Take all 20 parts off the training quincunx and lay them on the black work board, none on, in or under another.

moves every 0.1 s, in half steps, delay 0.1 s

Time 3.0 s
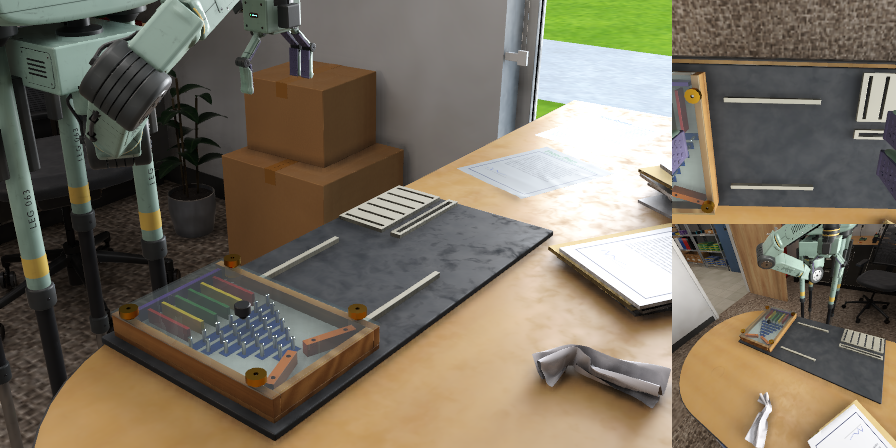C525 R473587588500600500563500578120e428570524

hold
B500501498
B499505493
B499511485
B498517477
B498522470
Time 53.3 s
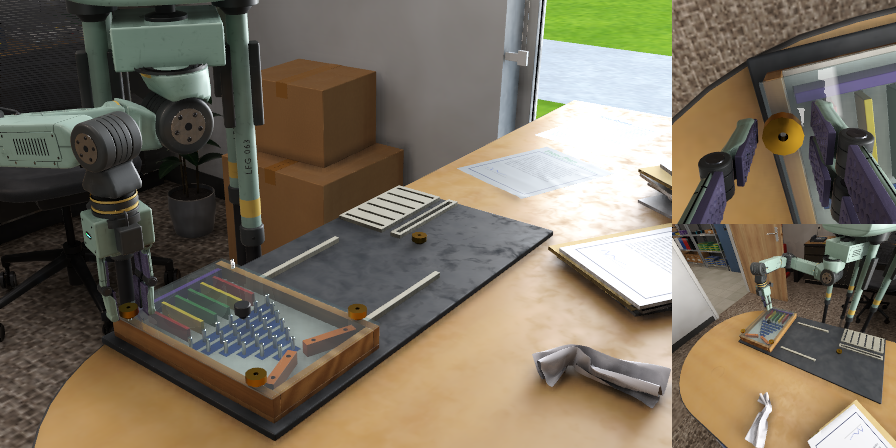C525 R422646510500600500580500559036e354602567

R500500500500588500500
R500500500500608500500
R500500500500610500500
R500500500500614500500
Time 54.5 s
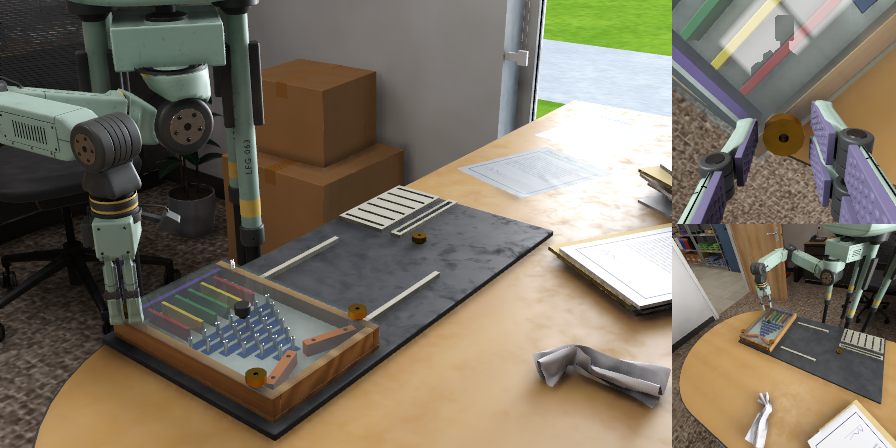C525 R422646510500600500500500400036e354588570

R500500500500610500500
R500500500499610498500e500492504
R500500500499610498500e498500504
R500500500500612500500e497506499
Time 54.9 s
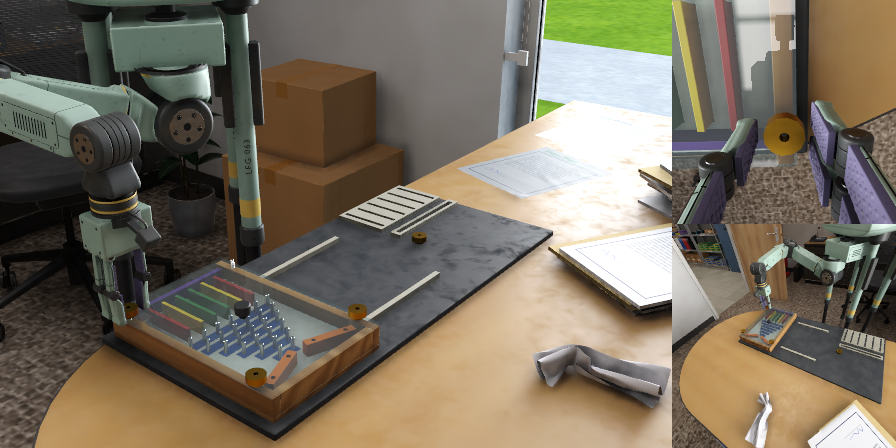C525 R422646510500600500425500433036e355583571

R500500500501610502500e499506498
R500500500500610500500
R500500500500610500500e498502501
R500498500500612500500e499502498
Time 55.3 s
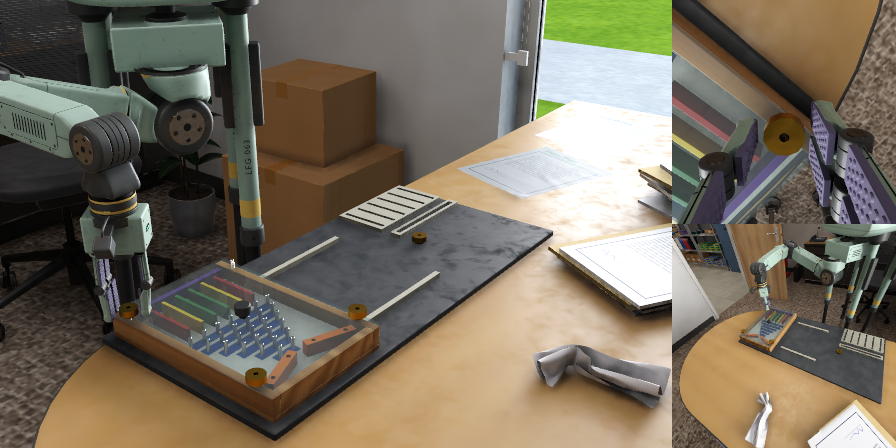C525 R422646510500600500401500511036e355583572

R502502499500604500500
R500500500500566500500
R500498500500524500500
hold
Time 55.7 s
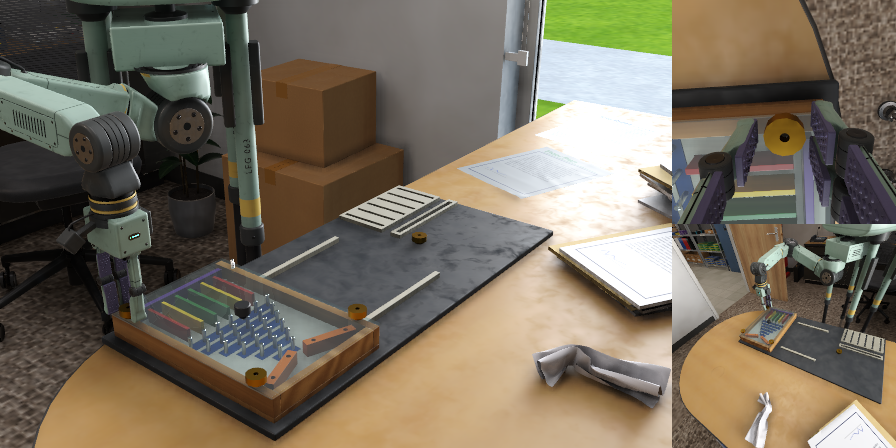C525 R422646510500600500430500572036e356581572

R500502500
hold
hold
R500500500500500500484
hold
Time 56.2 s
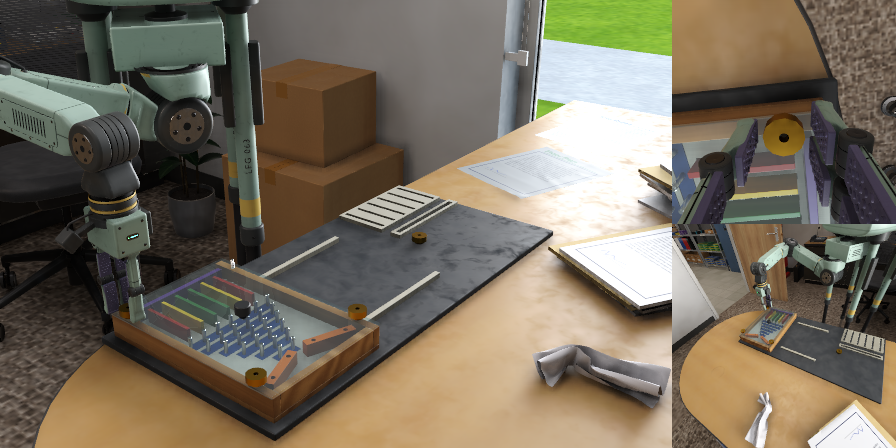C525 R422646510501600500432500573036e356581572

hold
hold
hold
hold
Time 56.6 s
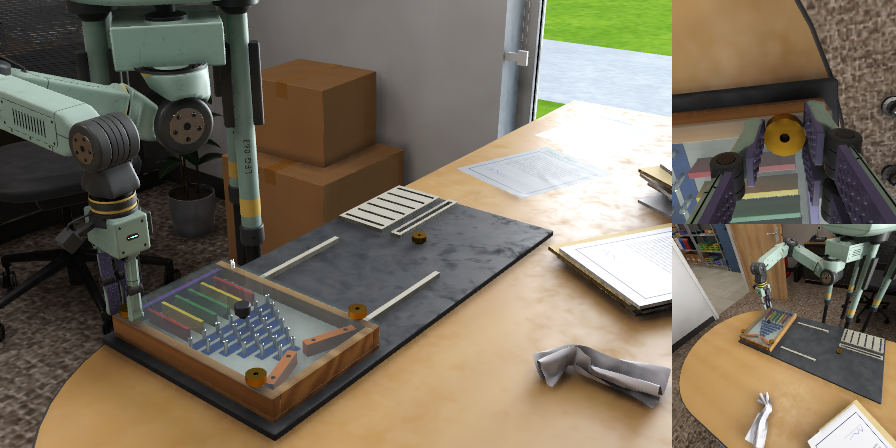C525 R422646510501600500432500573026e356581572

R500500500500500500493
hold
R500500500500474500500
R500500500500430500500
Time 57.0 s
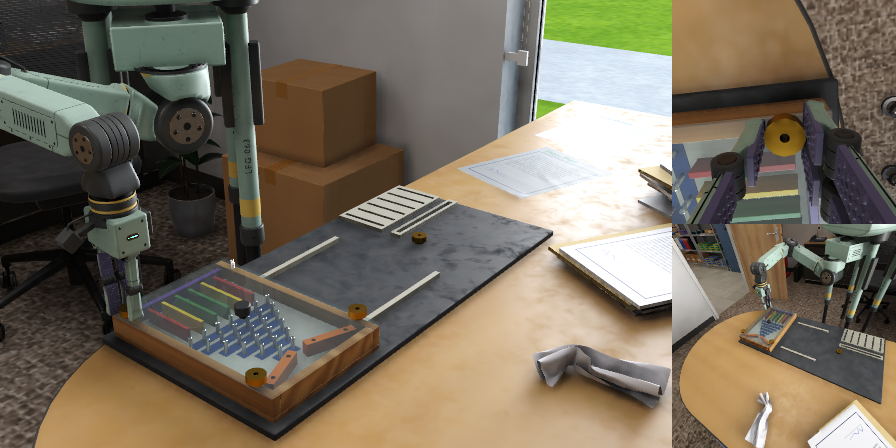C525 R422646510501600500430500572025e356581572

R500498500500398500500
R500500500500392500500
R498500501500390500500
R498500501500390500500e493538492
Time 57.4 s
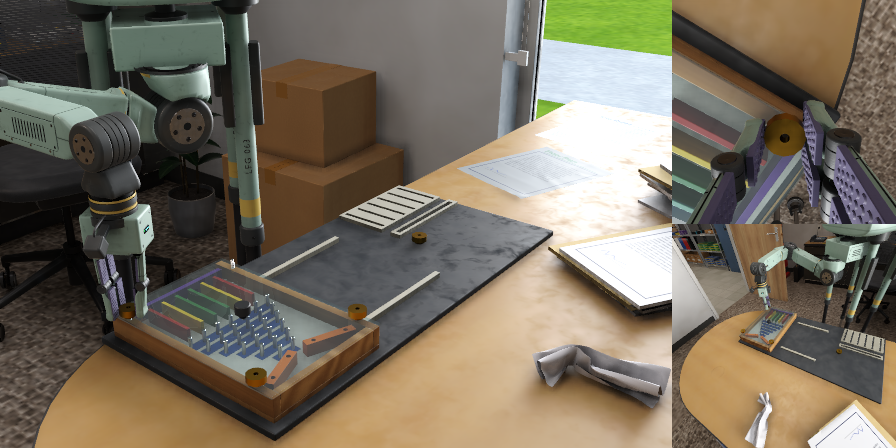C525 R422646510500600500400500506025e355586571

R498498501500388500500
R500498500500388500500
R500500500500388500500
R500500500500388500500
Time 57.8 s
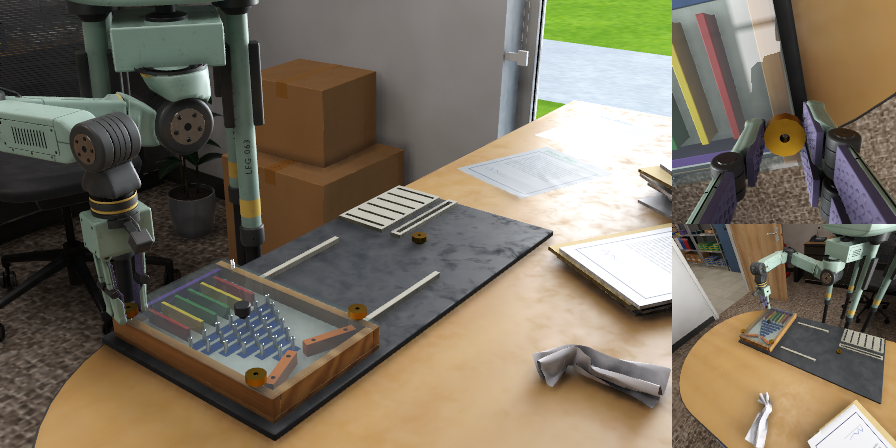C525 R422646510500600500428500430025e354593569

R500500500500388500500
R500500500500388500500
R500500500500386500500
R500498500500386500500e500500500
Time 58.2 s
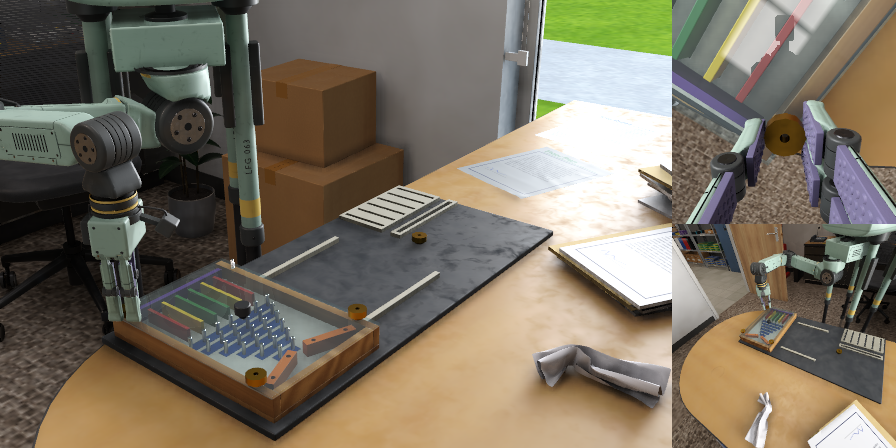C525 R422646510500600500503500400025e354598568

R500500500500388500500e501490502
R500500500500390500500
R500500500500388500500
R500500500500386500500e499492503
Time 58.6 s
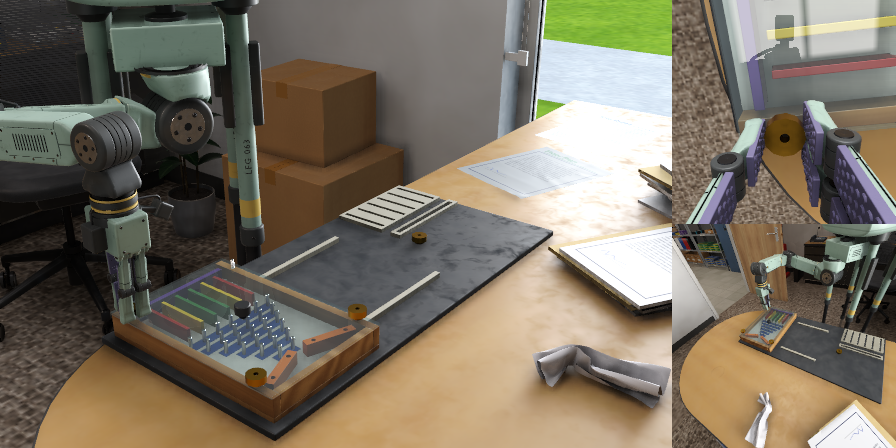C525 R422646511500600500577500436025e353599568

R500500500500390500500e500482504
R500500500500388500500
R500500500500386500500
R500500500500388500500
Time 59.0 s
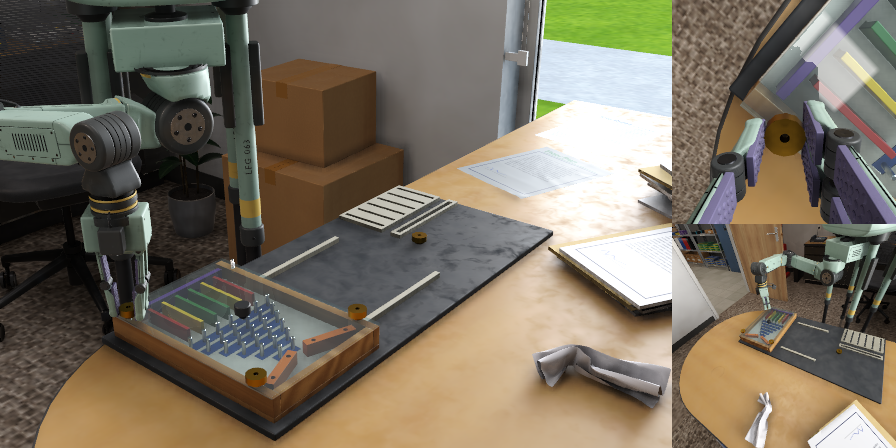C525 R422646510500600499599500513025e353598568

R500500500500414500500
R500500500501458502500
hold
hold
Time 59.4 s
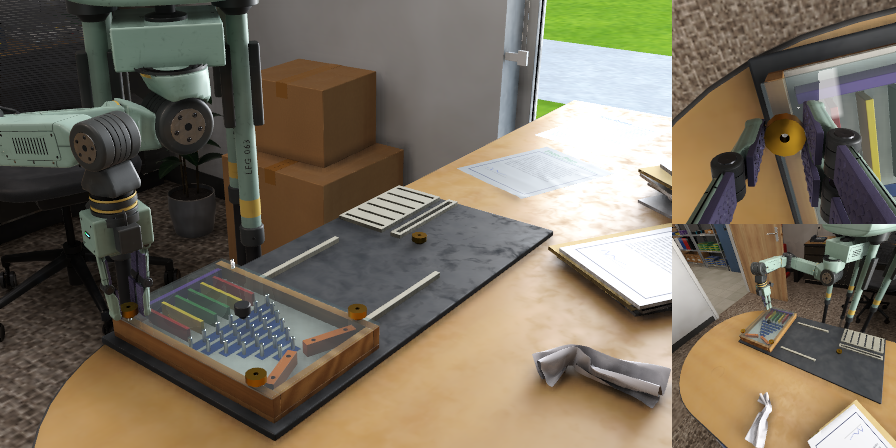C525 R422646510500600500580501560025e353602567

R500500500500500500514
R500500500500500500511
hold
hold
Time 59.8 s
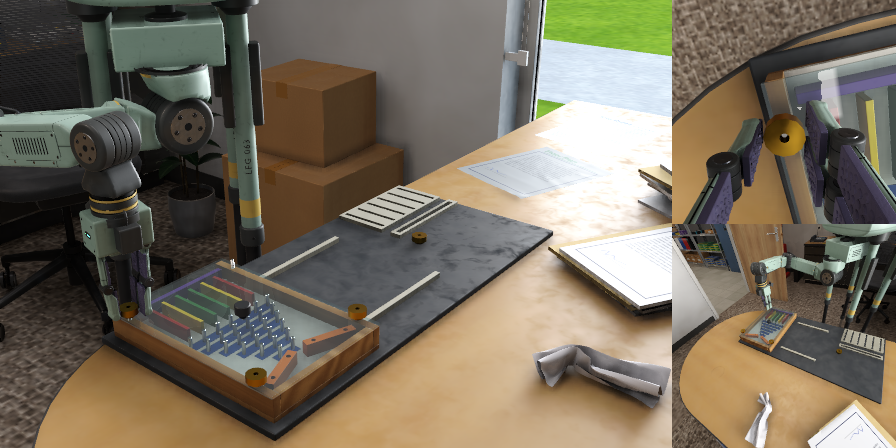C525 R422646510500600500580500560033e353602567

R500500500500508500500
R500500500500546500500
R500500500500588500500
R500498500500606500500
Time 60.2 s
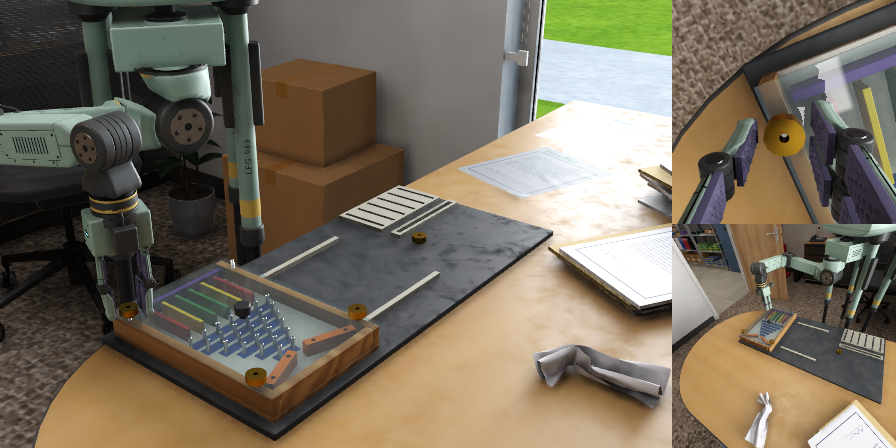C525 R422646510499600500592501540036e354601567

R500500500500612500500
R500500500500612500500
R500500500500614500500
R501500502499610498500
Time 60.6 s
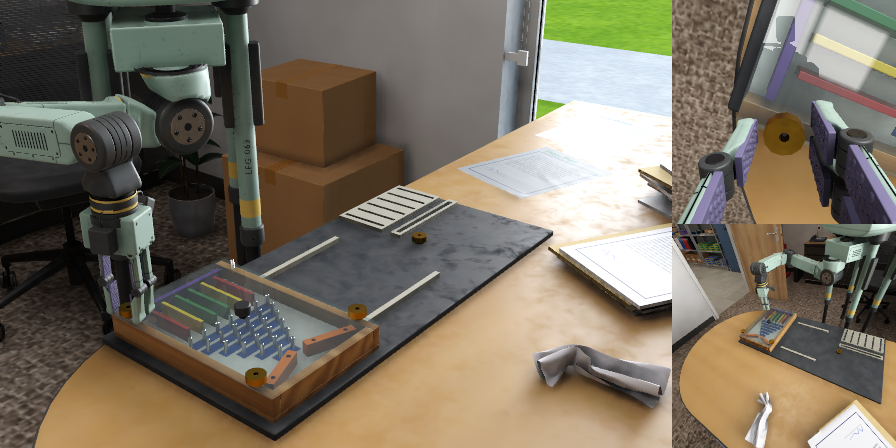C525 R422646510499600500591501458036e354596568

R500500500499610498500
R500500500500610500500
R500500500500612500500
R500498500500610500500
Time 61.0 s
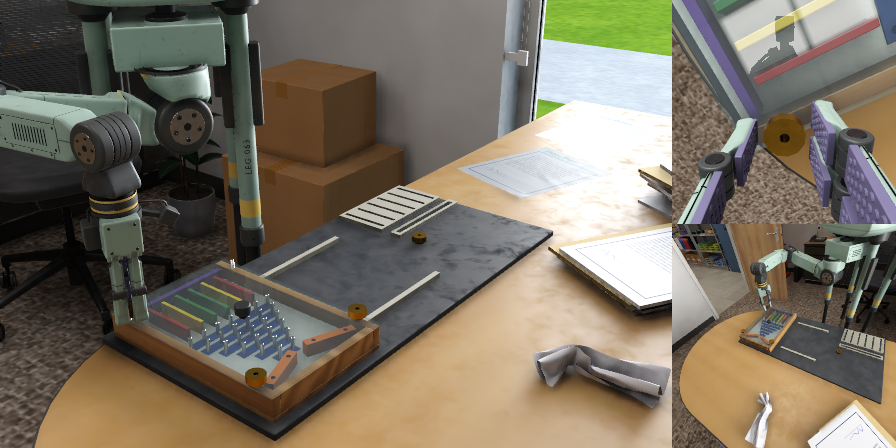C525 R422646510500600500531500405036e354591569

R498498501500612500500
R500500500500612500500
R500500500500612500500
R500500500500612500500e500500500
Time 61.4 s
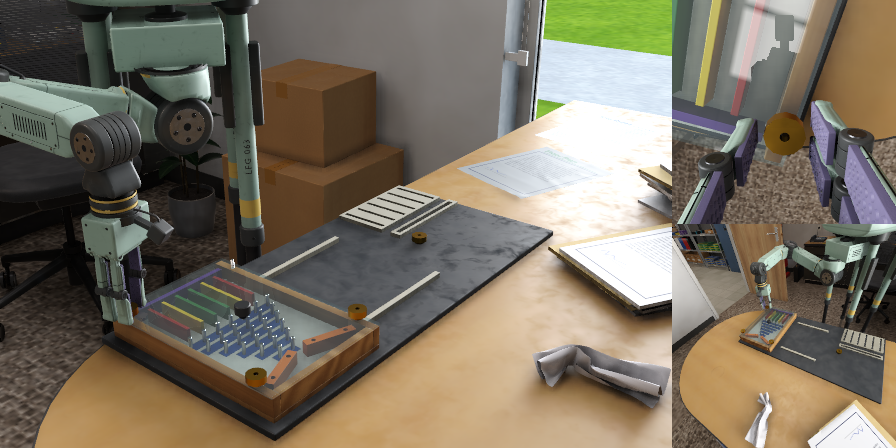C525 R422646510500600500451500413036e355584571

R500500500499612498500
R502500499499610498500e498504501
R500498500500612500500e501504497
R500500500500610500500
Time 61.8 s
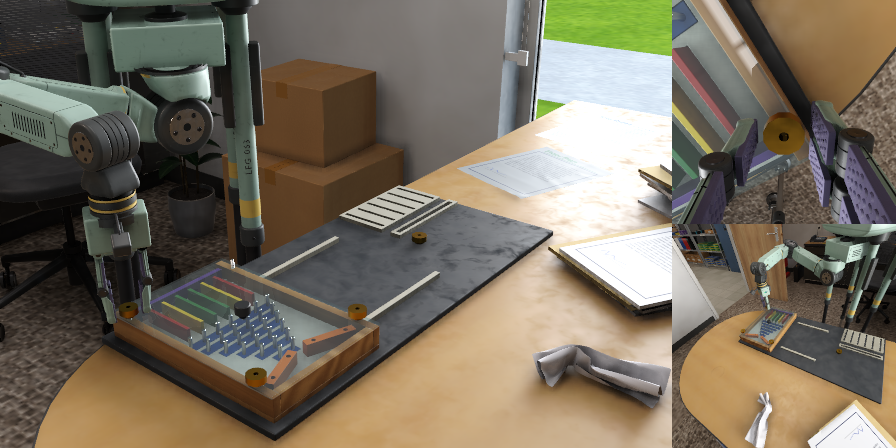C525 R422646511501600500402501479036e355583572

R500502500500610500500e500500500
R500500500500612500500e501504497
R500500500500612500500e502498499
R500500500500610500500e500500500
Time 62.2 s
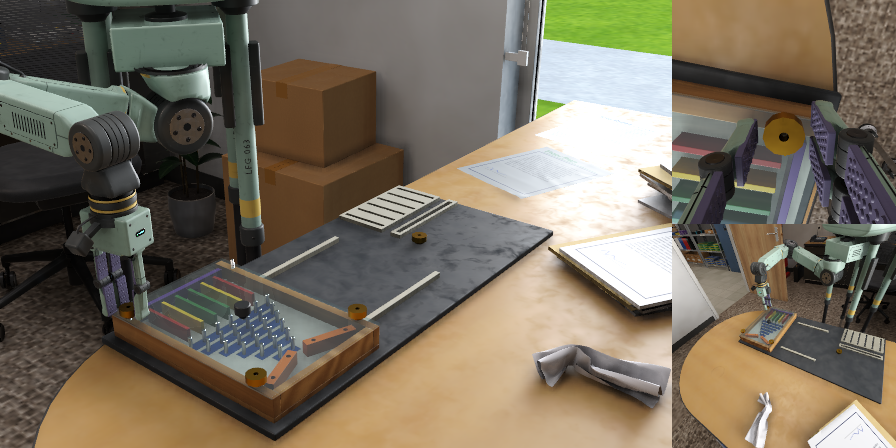C525 R422646510500600500418500558036e355583572

R500500500500604500500e502498499
R500500500500568500500
hold
hold
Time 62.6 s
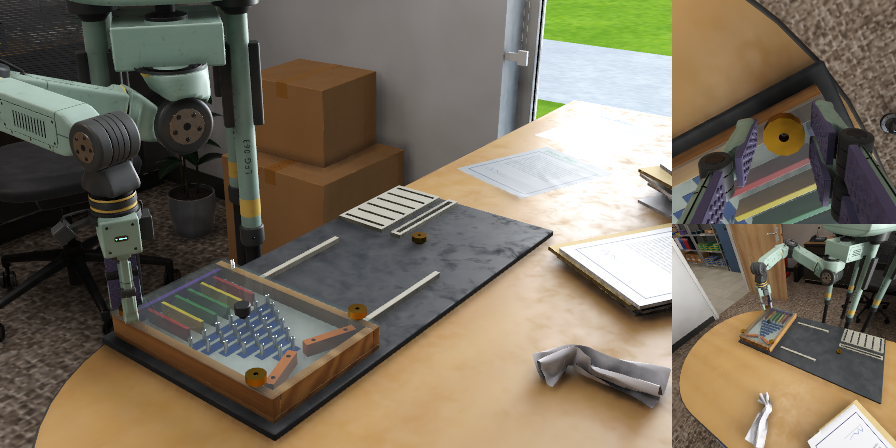C525 R422646510500600500465501594036e355582572

hold
R500500500500500500484
hold
hold
hold
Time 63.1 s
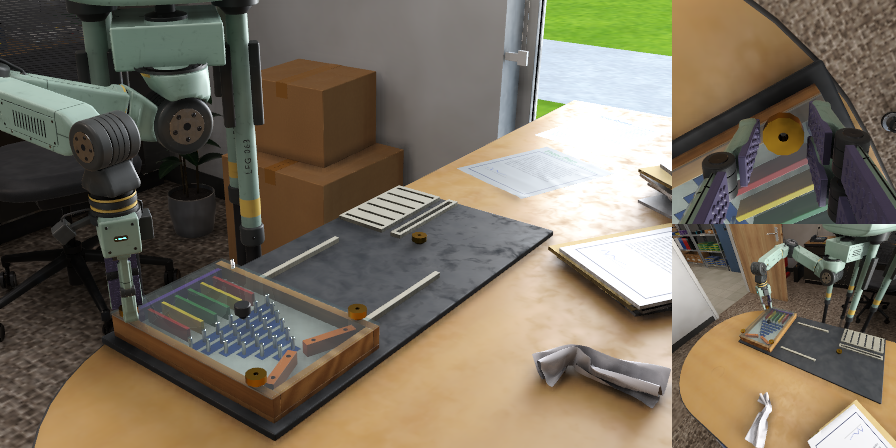C525 R422646510500600500465501594030e355582572

hold
hold
R498500501500500500493
R498500501500500500504
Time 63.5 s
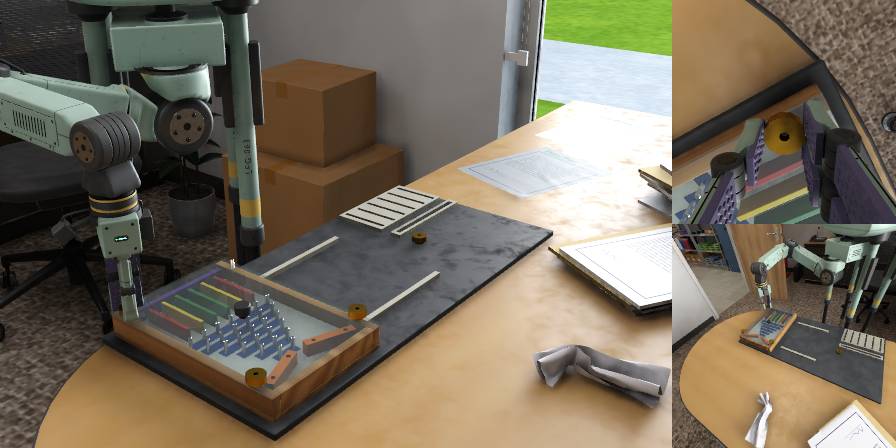C525 R422646510500600499465501594025e355582572

R498500501501474502500
R498500501501430502500
R498500501500400500500
R498498501500390500500
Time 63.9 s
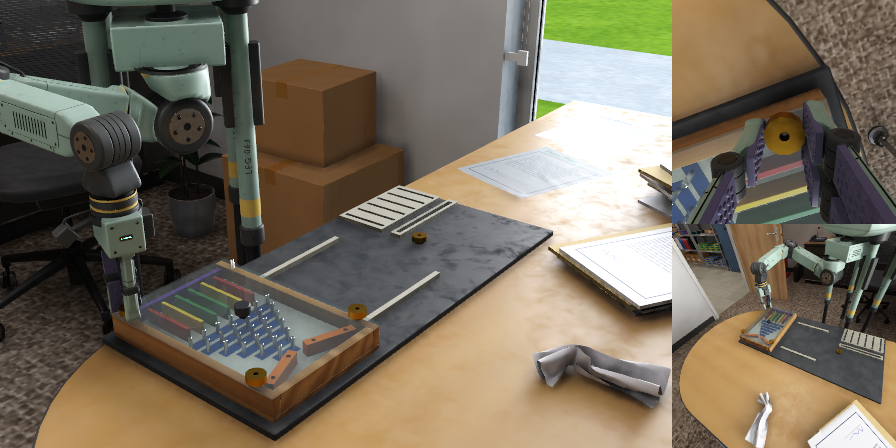C525 R422646510500600500444500583025e355584571

R500498500500390500500
R500498500500388500500
R500498500500390500500
R499498498500390500500e496532493
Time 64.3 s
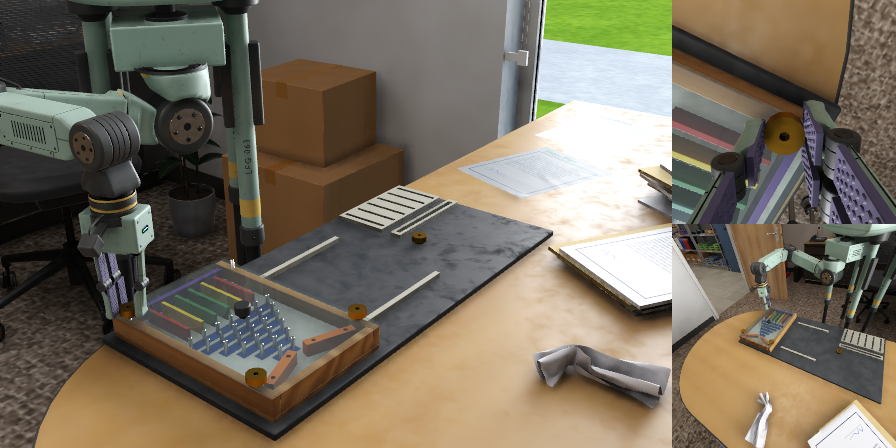C525 R422646511500600500401500515025e354590570

R499498498500390500500
R500498500500388500500
R500498500500390500500
R500498500500390500500
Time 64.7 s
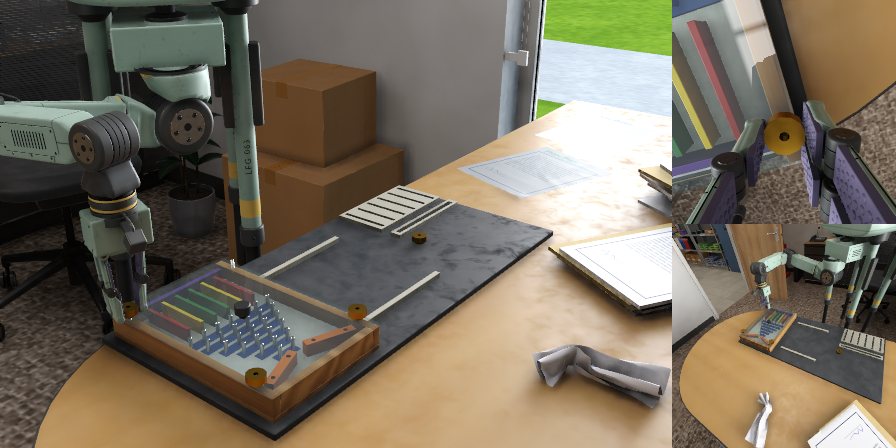C525 R422646511500600500422500437025e353596568

R500498500500388500500e501506497
R502496499500390500500e499490503
R502496499500388500500
R500496500500390500500
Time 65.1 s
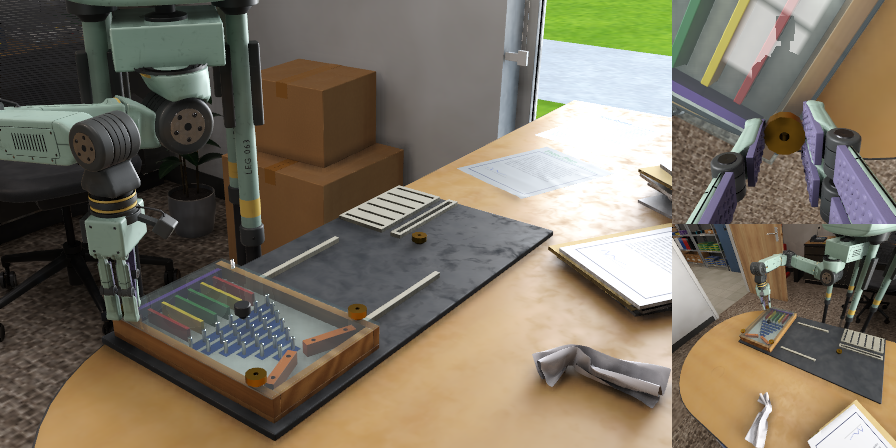C525 R422646510500600501494500400025e354598568

R500496500499390498500e499492503
R501496502500390500500e500482504
R501496502500390500500
R501496502500388500500
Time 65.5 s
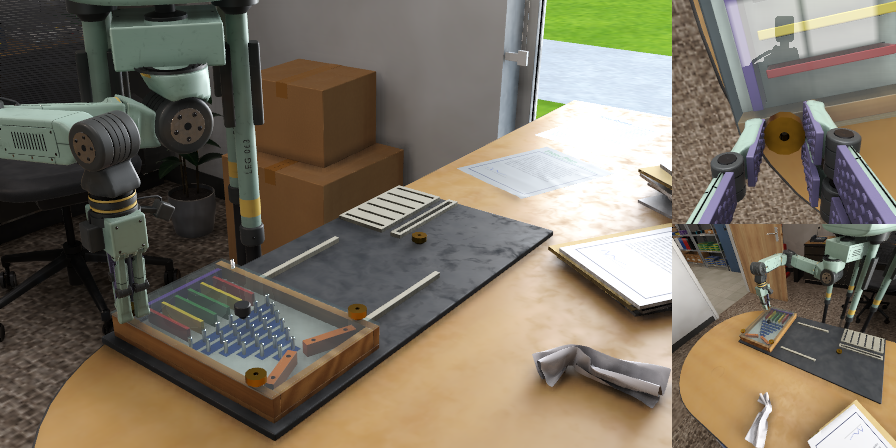C525 R422646510500600500570500428025e354597568

R501496502500390500500e502496499
R501496502502390499500e499482505
R501496502502388499500
R500500500500388500500
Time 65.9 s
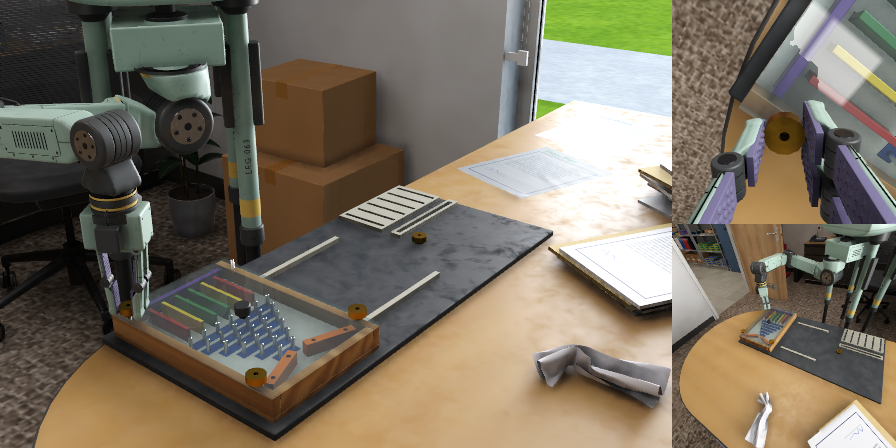C525 R422645510500600500600500503025e354597568

R500500500500416500500
R501500502500460500500
hold
hold
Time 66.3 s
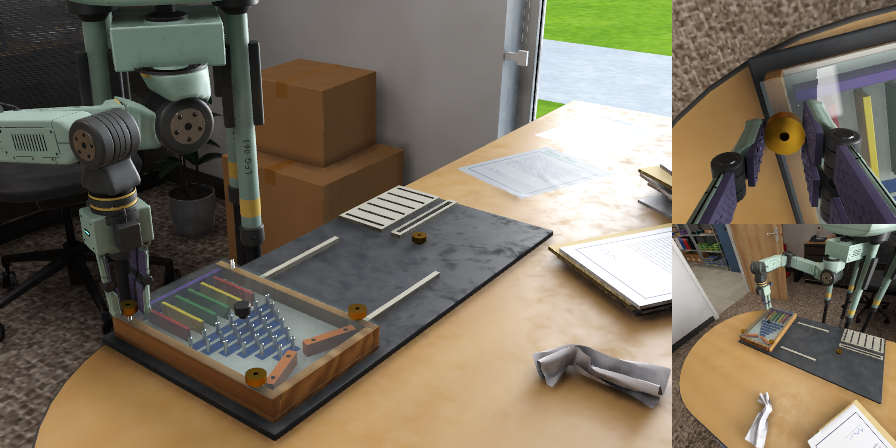C525 R422645510500600500581500559025e353600567

R500490500
R500478500
R500466500
R500464500
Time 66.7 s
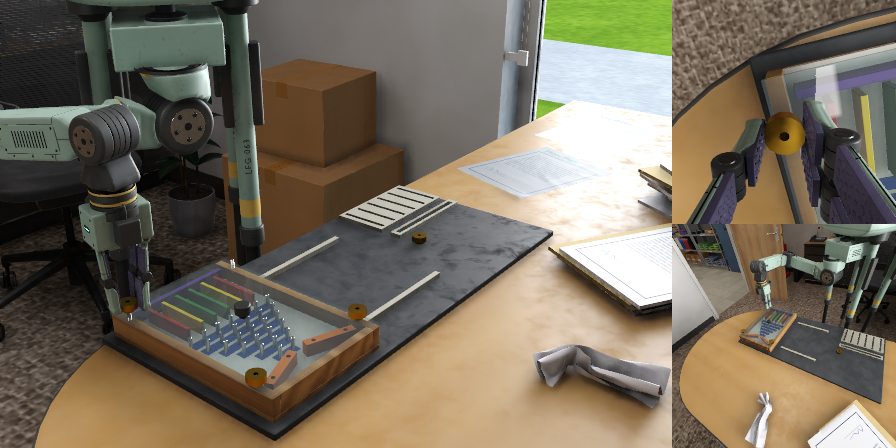C525 R422643510500600500581500559025e354599567

R498476501
hold
hold
hold
